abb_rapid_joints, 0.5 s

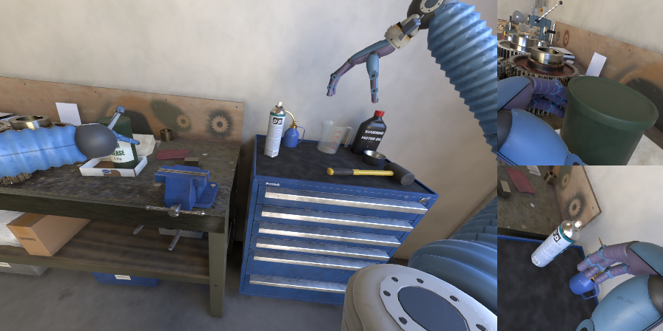R joints 83 109 -29 106 108 -95 6, 348 -719 301, 0 0 -100, 100 0 0, 116, tips 15 -27 139, 23 111 142, 6 111 142, -11 111 137. L joints 106 21 -95 100 -156 74 -27, 880 -136 81, 65 -59 -48, -73 -67 -15, 116, tips 15 27 139, 23 -111 142, 6 -111 142, -10 -112 137. Torso joints 241. Camera 127 -68 348, 62 -62 -49, -67 -74 9
T_ROB_R: MoveAbsJ [82.7,109.5,-28.8,106.1,107.6,-95.4,6.0], vmax, fine, tool0;
T_ROB_R: g_MoveTo 116.2;
T_ROB_R: Set_thumb [15.0,-27.0,138.7];
T_ROB_R: Set_index [23.0,110.7,142.2];
T_ROB_R: Set_middle [6.1,111.0,142.1];
T_ROB_R: Set_ring [-10.5,111.5,137.5];
T_ROB_L: MoveAbsJ [106.2,20.6,-94.7,99.8,-155.9,74.3,-26.8], vmax, fine, tool0;
T_ROB_L: g_MoveTo 116.2;
T_ROB_L: Set_thumb [14.7,27.2,138.6];
T_ROB_L: Set_index [22.7,-110.9,142.0];
T_ROB_L: Set_middle [6.0,-110.8,142.4];
T_ROB_L: Set_ring [-10.1,-111.6,137.3];
Set_torso [240.9];

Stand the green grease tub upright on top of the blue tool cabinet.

T_ROB_R: MoveAbsJ [82.7,109.5,-28.8,106.1,107.6,-95.4,6.1], vmax, fine, tool0;
T_ROB_L: MoveAbsJ [104.9,18.2,-95.2,96.0,-157.3,72.8,-26.4], vmax, fine, tool0;
T_ROB_L: Set_thumb [14.8,27.3,138.8];
T_ROB_L: Set_index [22.7,-111.0,142.0];
T_ROB_L: Set_middle [6.0,-110.9,142.4];
T_ROB_L: Set_ring [-10.0,-111.8,137.3];
